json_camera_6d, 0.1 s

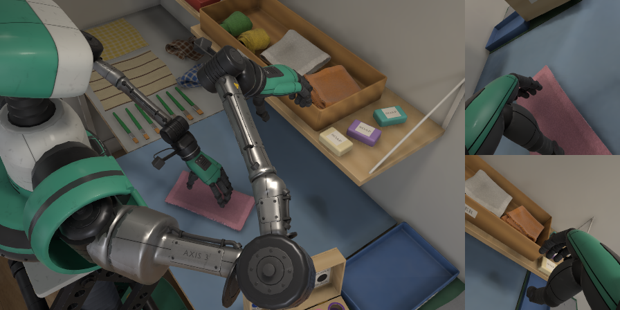R 96 -100 906, 20 55 81, 80 -57 18, 58, tips 15 10 124, 21 84 125, 3 84 126, -12 84 121, -28 86 109. L -76 114 1293, -1 67 74, -85 -39 34, 96, tips 15 11 123, 21 -105 124, 4 -105 125, -13 -106 122, -28 -103 103. Base. Camera 1092, 1 -67 -75
{"right": {"position": [0.096, -0.100, 0.906], "rotation": [-0.561, -0.617, 0.552, 0.804, -0.566, 0.183], "gripper": 0.058, "thumb": [0.015, 0.010, 0.124], "index": [0.021, 0.084, 0.125], "middle": [0.003, 0.084, 0.126], "ring": [-0.012, 0.084, 0.121], "little": [-0.028, 0.086, 0.109]}, "left": {"position": [-0.076, 0.114, 1.293], "rotation": [-0.520, 0.627, -0.580, -0.854, -0.392, 0.341], "gripper": 0.096, "thumb": [0.015, 0.011, 0.123], "index": [0.021, -0.105, 0.124], "middle": [0.004, -0.105, 0.125], "ring": [-0.013, -0.106, 0.122], "little": [-0.028, -0.103, 0.103]}, "base": [0.000, 0.000, 0.000]}

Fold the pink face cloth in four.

{"right": {"position": [0.117, -0.104, 0.891], "rotation": [-0.561, -0.620, 0.549, 0.799, -0.578, 0.163], "gripper": 0.060, "thumb": [0.015, 0.009, 0.124], "index": [0.021, 0.084, 0.125], "middle": [0.004, 0.084, 0.126], "ring": [-0.012, 0.084, 0.121], "little": [-0.028, 0.087, 0.109]}, "left": {"position": [-0.073, 0.118, 1.298], "rotation": [-0.435, 0.670, -0.602, -0.900, -0.327, 0.288], "gripper": 0.096, "thumb": [0.015, 0.013, 0.123], "index": [0.021, -0.105, 0.124], "middle": [0.004, -0.107, 0.125], "ring": [-0.013, -0.106, 0.122], "little": [-0.028, -0.104, 0.102]}, "base": [0.000, 0.000, 0.000]}
